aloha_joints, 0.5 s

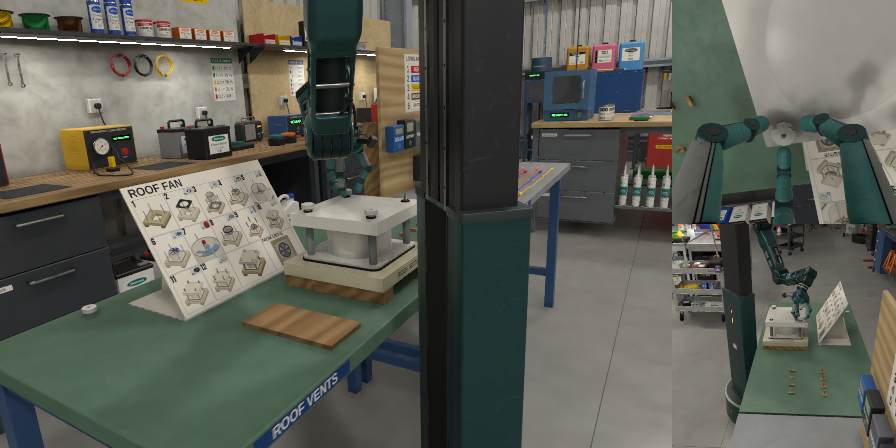R joints 89 27 86 -41 -103 -111, 16 -452 994, 0 0 -100, 99 15 0, 42, tips 0 -29 152, 25 15 152, -25 15 152. Torso joints 805. Base. Camera 190 777 1233, -11 -96 -26, -99 13 -6
[1.557, 0.476, 1.508, -0.711, -1.801, -1.943, 0.28, 0.000, -0.029, 0.152, 0.025, 0.015, 0.152, -0.025, 0.015, 0.152, 0.805, 0.000, 0.000, 0.000]

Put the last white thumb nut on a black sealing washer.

[1.563, 0.453, 1.673, -0.634, -1.749, -2.243, 0.29, 0.000, -0.030, 0.152, 0.026, 0.015, 0.152, -0.026, 0.015, 0.153, 0.805, 0.000, 0.000, 0.000]
